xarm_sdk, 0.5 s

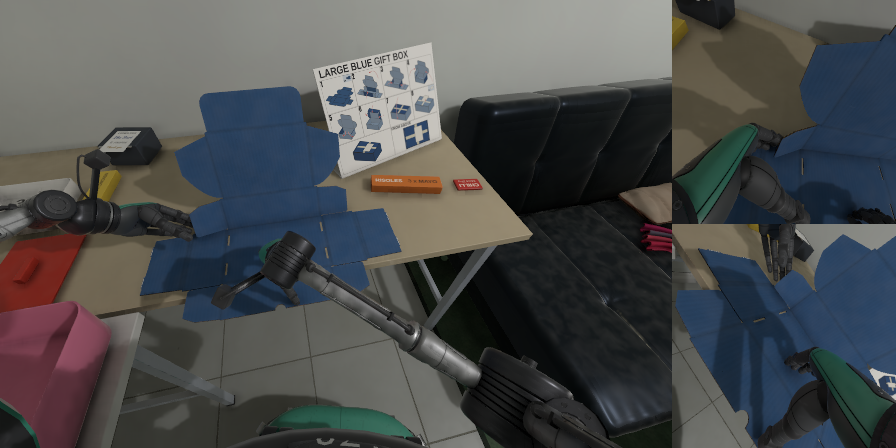R 393 139 819, 1 -10 -100, 81 59 -5, 96, tips 15 -12 123, 21 106 124, 4 107 125, -13 107 122, -28 104 102. L 476 358 874, 6 -79 -61, -77 -42 48, 96, tips 15 12 123, 21 -103 125, 4 -106 125, -12 -107 122, -28 -104 102. Base. Head 3 45. Camera 117 5 1332, 65 4 -76, 6 -100 -1
right.set_servo_cartesian([392.6, 138.5, 819.2, -177.2, 5.0, 126.1])
right.set_gripper_position(850)
right.move_thumb(15.3, -12.0, 122.9)
right.move_index(21.0, 105.9, 124.1)
right.move_middle(3.7, 106.8, 125.2)
right.move_ring(-12.5, 106.8, 121.6)
right.move_little(-28.2, 104.4, 102.2)
left.set_servo_cartesian([476.2, 357.9, 874.3, 141.6, -39.4, -34.6])
left.set_gripper_position(850)
left.move_thumb(15.0, 12.3, 123.0)
left.move_index(21.3, -102.6, 125.2)
left.move_middle(4.4, -106.1, 125.3)
left.move_ring(-12.5, -107.0, 122.0)
left.move_little(-28.1, -104.4, 102.2)
base.move(0.0, 0.0, 0.0)
head.move(3.5, 44.6)

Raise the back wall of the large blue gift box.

right.set_servo_cartesian([391.4, 137.7, 814.3, -176.2, 4.9, 126.3])
right.move_thumb(15.9, -11.1, 123.7)
right.move_index(21.1, 105.6, 124.3)
right.move_middle(5.0, 104.7, 126.1)
right.move_ring(-12.6, 106.7, 121.6)
right.move_little(-28.2, 104.3, 102.2)
left.set_servo_cartesian([475.5, 291.7, 888.4, 147.8, -52.4, -45.3])
left.move_thumb(15.0, 12.0, 123.1)
left.move_index(20.6, -107.7, 123.2)
left.move_middle(4.3, -105.9, 125.3)
left.move_ring(-12.5, -107.1, 122.0)
base.move(0.0, -0.1, 0.0)
